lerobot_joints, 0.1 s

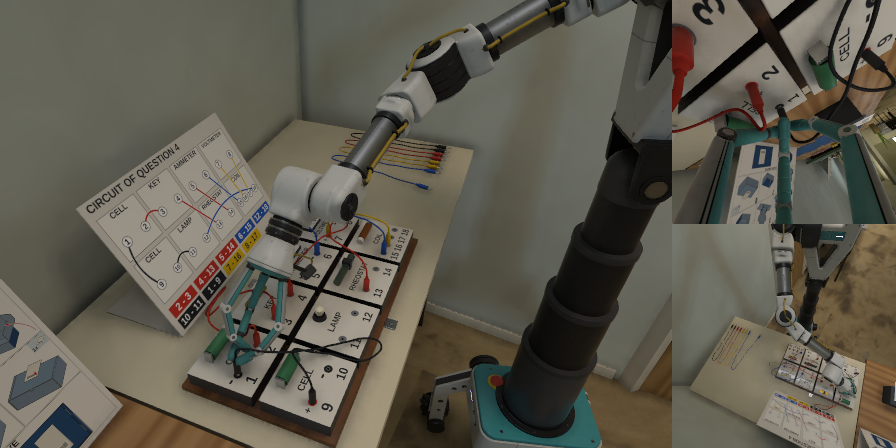R joints 59 -2 -94 58 68 -24 -37, 664 299 85, 29 68 -67, -26 73 63, 12, tips 0 -2 198, 13 6 198, 18 -10 178. Torso joints 518. Base. Camera 444 753 711, 9 -79 -60, -99 -12 0
{"j1.pos": 59.2, "j2.pos": -1.8, "j3.pos": -93.8, "j4.pos": 57.7, "j5.pos": 68.4, "j6.pos": -24.2, "j7.pos": -37.2, "grip.pos": 7, "thumb_x.pos": 0.0, "thumb_y.pos": -1.8, "thumb_z.pos": 197.8, "index_x.pos": 13.1, "index_y.pos": 6.2, "index_z.pos": 197.7, "middle_x.pos": 18.2, "middle_y.pos": -10.4, "middle_z.pos": 178.4, "t1.pos": 517.7, "forward.pos": 0.0, "left.pos": 0.0, "turn_left.pos": 0.0}

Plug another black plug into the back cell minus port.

{"j1.pos": 59.0, "j2.pos": -2.4, "j3.pos": -93.8, "j4.pos": 56.6, "j5.pos": 69.5, "j6.pos": -23.9, "j7.pos": -38.4, "grip.pos": 0, "thumb_x.pos": 0.0, "thumb_y.pos": -2.9, "thumb_z.pos": 195.1, "index_x.pos": 2.6, "index_y.pos": 1.0, "index_z.pos": 193.0, "middle_x.pos": 17.7, "middle_y.pos": -10.7, "middle_z.pos": 178.3, "t1.pos": 517.6, "forward.pos": 0.1, "left.pos": 0.1, "turn_left.pos": 0.0}
